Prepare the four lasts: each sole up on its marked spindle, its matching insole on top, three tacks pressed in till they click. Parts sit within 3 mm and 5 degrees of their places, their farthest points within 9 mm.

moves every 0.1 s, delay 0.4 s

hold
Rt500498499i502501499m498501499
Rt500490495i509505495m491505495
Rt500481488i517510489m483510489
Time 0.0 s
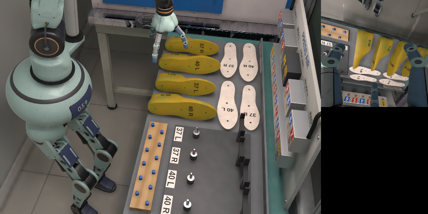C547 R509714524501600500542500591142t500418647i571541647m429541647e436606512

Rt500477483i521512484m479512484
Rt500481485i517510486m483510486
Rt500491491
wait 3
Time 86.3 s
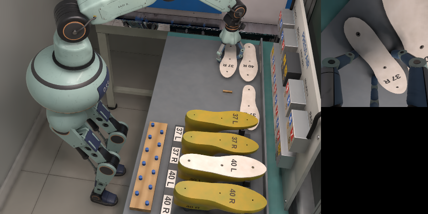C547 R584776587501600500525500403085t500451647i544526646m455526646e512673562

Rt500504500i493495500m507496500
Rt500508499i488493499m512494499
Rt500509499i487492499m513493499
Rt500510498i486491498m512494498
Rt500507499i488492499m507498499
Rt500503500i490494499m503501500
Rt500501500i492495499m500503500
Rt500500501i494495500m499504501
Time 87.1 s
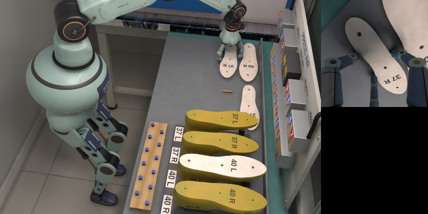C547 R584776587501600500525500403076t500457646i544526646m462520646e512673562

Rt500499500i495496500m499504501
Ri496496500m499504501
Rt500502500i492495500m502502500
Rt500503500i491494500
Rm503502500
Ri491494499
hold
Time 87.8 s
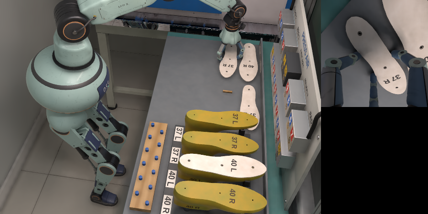C547 R584776587501600500525500403074t500458647i544526647m463518646e512672562

hold
R500494500
R500487499500499500500
R499481497500497500500
R497480494500494500500
R494478489500489500500
R491476484500484500500
R490474482500482500500
R490475481499482501500
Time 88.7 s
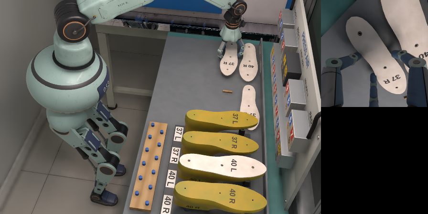C547 R584771586501600500527500404073t500458647i544526647m463518646e511669562

R490476478499482501500
R490477475500482501500
R490478472500482500500
R490480467500482500500
R489482462499482501500
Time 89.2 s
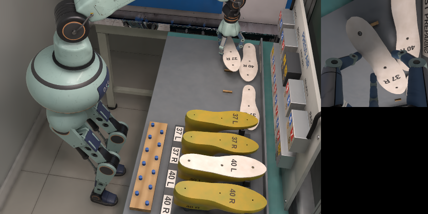C547 R580758578501600500553499415073t500458647i544526647m463518646e506654556

R489484457499482501500
R489485454500482500500
R489485454500483500500
R489485454499482501500
R489486454499482501500
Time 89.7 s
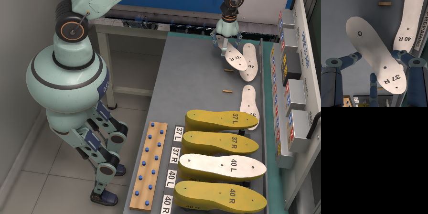C547 R574747561501600500579499438073t500458647i544526647m463518646e500641547

R490487452500483500500
R489488451500484500500
R489490450499484501500
R490492450499485501500
R491494450499487500500
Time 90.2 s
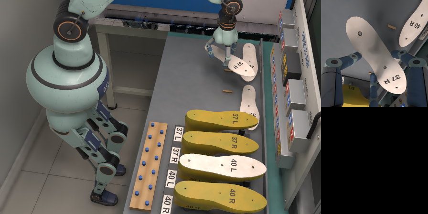C547 R567739536501600500595499469073t500458647i544526647m463518646e493631535

R491495449499488500500
R491496448499489500500
R491498448500490500500
R491499449500490500500
R491500449499490500500
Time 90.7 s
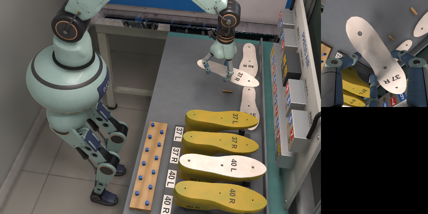C547 R561734509501600500600499497073t500458647i544526647m463518646e488627524

R492499450499490500500
R492499449499490500500
R493500455499492500500
R494501462499494500500
R495502471500496500500
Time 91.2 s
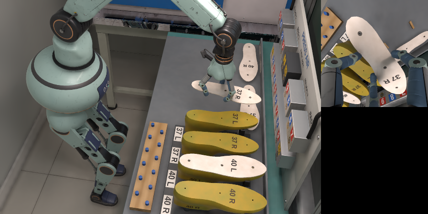C547 R556733480501600500599499517073t500458647i544526647m463518646e486629512

R496502479
R498502489
R499501496
R500500500499500500500
hold
